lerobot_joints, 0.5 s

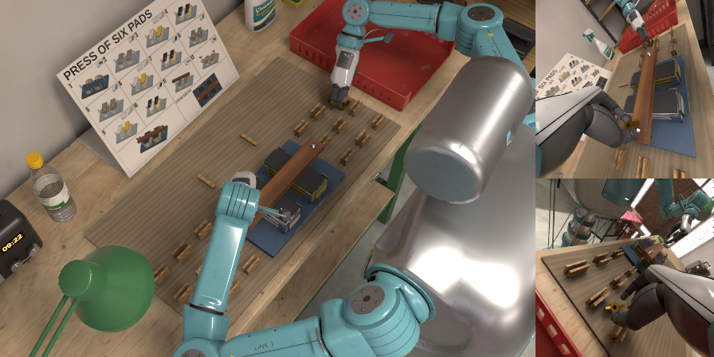R joints 82 56 -87 73 122 -80 -93, 474 -319 947, -1 -1 -100, -25 97 -1, 15, tips 15 26 124, 15 68 125, 7 43 75. L joints 58 44 -51 126 61 -78 20, 429 114 1016, 0 0 -100, -67 74 0, 5, tips 16 -33 124, 16 -61 125, 7 -45 62. Torso joints 338. Base. Camera -11 597 2107, 35 -43 -83, -79 -62 0
{"right_j1.pos": 82.2, "right_j2.pos": 55.6, "right_j3.pos": -86.6, "right_j4.pos": 73.4, "right_j5.pos": 122.1, "right_j6.pos": -80.3, "right_j7.pos": -92.8, "right_grip.pos": 16, "right_thumb_x.pos": 15.3, "right_thumb_y.pos": 25.8, "right_thumb_z.pos": 124.2, "right_index_x.pos": 15.0, "right_index_y.pos": 68.0, "right_index_z.pos": 125.2, "right_middle_x.pos": 6.5, "right_middle_y.pos": 43.5, "right_middle_z.pos": 74.7, "left_j1.pos": 58.4, "left_j2.pos": 44.2, "left_j3.pos": -51.2, "left_j4.pos": 125.5, "left_j5.pos": 61.0, "left_j6.pos": -77.9, "left_j7.pos": 19.5, "left_grip.pos": 5, "left_thumb_x.pos": 16.0, "left_thumb_y.pos": -33.0, "left_thumb_z.pos": 124.0, "left_index_x.pos": 15.9, "left_index_y.pos": -60.8, "left_index_z.pos": 125.1, "left_middle_x.pos": 6.8, "left_middle_y.pos": -44.8, "left_middle_z.pos": 62.3, "t1.pos": 337.7, "forward.pos": 0.0, "left.pos": 0.0, "turn_left.pos": 0.0}

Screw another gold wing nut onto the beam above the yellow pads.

{"right_j1.pos": 79.4, "right_j2.pos": 55.3, "right_j3.pos": -86.5, "right_j4.pos": 73.0, "right_j5.pos": 121.2, "right_j6.pos": -77.1, "right_j7.pos": -93.6, "right_grip.pos": 16, "right_thumb_x.pos": 15.4, "right_thumb_y.pos": 25.7, "right_thumb_z.pos": 124.2, "right_index_x.pos": 14.8, "right_index_y.pos": 68.0, "right_index_z.pos": 125.2, "right_middle_x.pos": 6.5, "right_middle_y.pos": 43.7, "right_middle_z.pos": 74.6, "left_j1.pos": 58.4, "left_j2.pos": 44.2, "left_j3.pos": -51.2, "left_j4.pos": 125.5, "left_j5.pos": 61.0, "left_j6.pos": -77.9, "left_j7.pos": 19.6, "left_grip.pos": 0, "left_thumb_x.pos": 17.3, "left_thumb_y.pos": -43.3, "left_thumb_z.pos": 121.0, "left_index_x.pos": 16.7, "left_index_y.pos": -50.8, "left_index_z.pos": 121.9, "left_middle_x.pos": 6.8, "left_middle_y.pos": -44.8, "left_middle_z.pos": 62.2, "t1.pos": 337.7, "forward.pos": -0.1, "left.pos": 0.0, "turn_left.pos": 0.0}
